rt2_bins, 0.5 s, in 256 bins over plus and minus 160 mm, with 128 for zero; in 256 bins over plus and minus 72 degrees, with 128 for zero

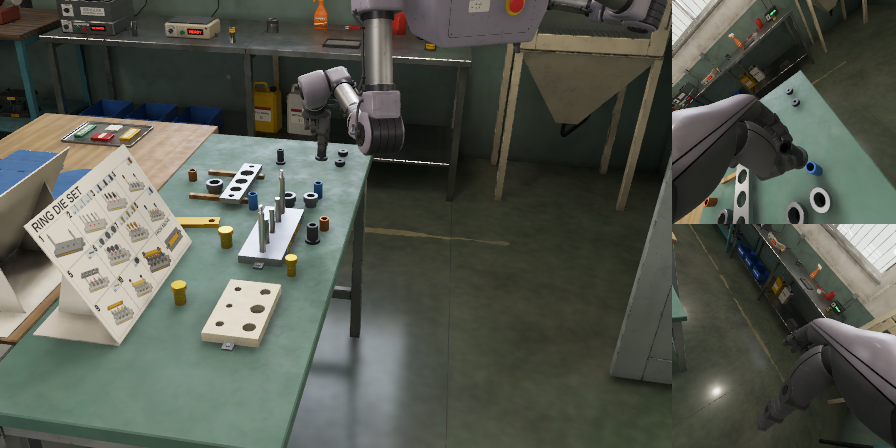R 449 -425 376, 0 0 -100, 100 0 0, 96, tips 15 -12 123, 26 105 124, 5 106 125, -16 106 122, -40 102 103. L 320 239 173, 0 0 -100, -91 42 0, 17, tips 14 -30 124, 22 -62 126, 5 -62 125, -12 -42 56, -28 -40 51. Base. Camera -1314 820 869, 82 -31 -48, -35 -94 2

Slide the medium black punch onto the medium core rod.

0 128 128 128 128 128 128 0 128 128 128 128 128 128 128 128 128 128 128 128 128 128 128 94 165 143 128 128 162 248 128 128 128 128 128 128 128 128 128 128 128 128 128 128 128 128 128 128
